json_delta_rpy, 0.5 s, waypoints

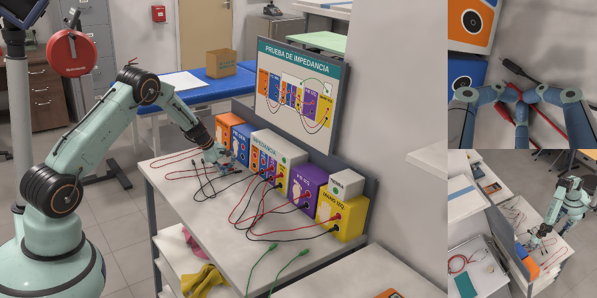R 626 209 866, 53 -11 -84, -83 17 -54, 8, tips 0 -15 132, 9 4 133, -9 5 133. Camera -59 -963 1677, 44 77 -47, 87 -49 1

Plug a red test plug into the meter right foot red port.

{"arm": {"position": {"x": 0.4, "y": 0.0, "z": 15.5}, "rotation": {"roll": 0.1, "pitch": 0.0, "yaw": 0.0}, "grip": 0.00, "thumb": {"thumb_x": 0.0, "thumb_y": 3.8, "thumb_z": -1.9}, "index": {"index_x": -6.7, "index_y": -2.4, "index_z": -5.2}, "middle": {"middle_x": 7.8, "middle_y": -3.7, "middle_z": -5.1}}}
